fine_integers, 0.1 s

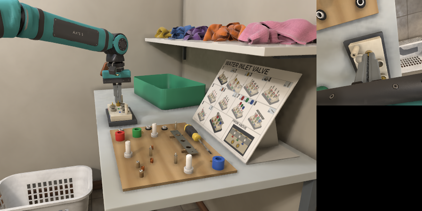R 739 240 113, 0 -1 -100, -94 34 0, 2. Camera 323 -680 376, 54 80 -28, 83 -56 -1
73883,23966,11259,17953,-25714,109,185

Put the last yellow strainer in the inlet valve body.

74139,28677,10194,18243,-25607,85,0
